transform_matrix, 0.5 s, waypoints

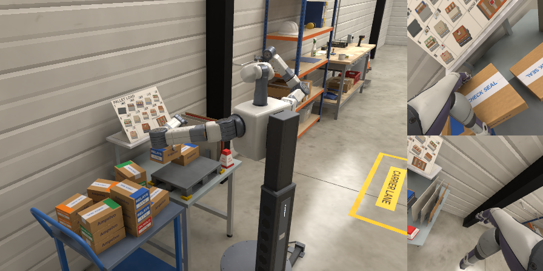R 491 -428 601, 0 0 -100, 100 0 0, 96, tips 15 -12 123, 21 106 124, 4 106 125, -13 107 122, -28 104 102. L 597 253 255, -6 12 -99, -96 -27 2, 96, tips 15 17 121, 21 -111 120, 4 -110 124, -12 -110 121, -28 -105 101. Base. Camera -1047 1265 1202, 71 -57 -41, -63 -78 -1
right matrix: 0.000 1.000 -0.003 0.491 1.000 0.000 -0.001 -0.428 -0.001 -0.003 -1.000 0.601; gripper: 0.096; thumb: 0.015 -0.012 0.123; index: 0.021 0.106 0.124; middle: 0.004 0.106 0.125; ring: -0.013 0.107 0.122; little: -0.028 0.104 0.102
left matrix: 0.269 -0.961 -0.058 0.597 -0.954 -0.274 0.117 0.253 -0.129 0.024 -0.991 0.255; gripper: 0.096; thumb: 0.015 0.017 0.121; index: 0.021 -0.111 0.120; middle: 0.004 -0.110 0.124; ring: -0.012 -0.110 0.121; little: -0.028 -0.105 0.101
base: 0.000 0.000 0.000

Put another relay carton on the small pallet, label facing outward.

right matrix: 0.000 1.000 0.000 0.489 1.000 0.000 0.000 -0.428 0.000 0.000 -1.000 0.602
left matrix: 0.263 -0.963 -0.049 0.609 -0.957 -0.267 0.112 0.243 -0.121 0.017 -0.993 0.251; thumb: 0.009 -0.004 0.124; index: 0.021 -0.096 0.125; middle: 0.005 -0.093 0.126; ring: -0.011 -0.095 0.124
